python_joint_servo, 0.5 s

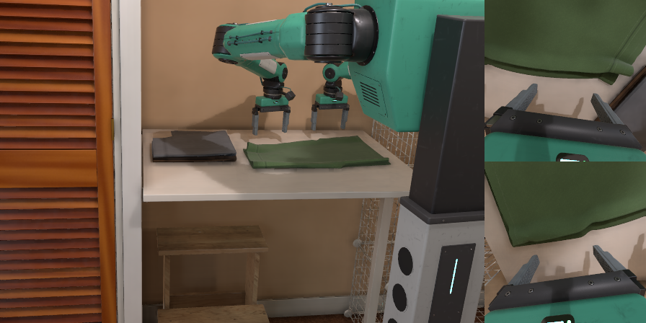R joints 75 10 -96 48 81 -72 39, 760 -91 55, 7 -2 -100, -3 100 -2, 110. L joints 80 22 -104 64 89 -70 56, 712 154 59, -1 0 -100, -21 98 0, 110. Torso joints 772. Base. Camera -1163 803 620, 91 -27 -33, -26 -96 5
right.servo_j([1.317, 0.174, -1.678, 0.839, 1.421, -1.249, 0.678])
right.gripper.move(0.110)
left.servo_j([1.388, 0.376, -1.811, 1.115, 1.546, -1.224, 0.972])
left.gripper.move(0.110)
torso.move(0.772)
base.move(0.000, 0.000, 0.000)

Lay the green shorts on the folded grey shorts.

right.servo_j([1.316, 0.172, -1.678, 0.849, 1.418, -1.252, 0.699])
right.gripper.move(0.096)
left.servo_j([1.404, 0.384, -1.840, 1.171, 1.543, -1.209, 1.007])
left.gripper.move(0.103)
torso.move(0.773)
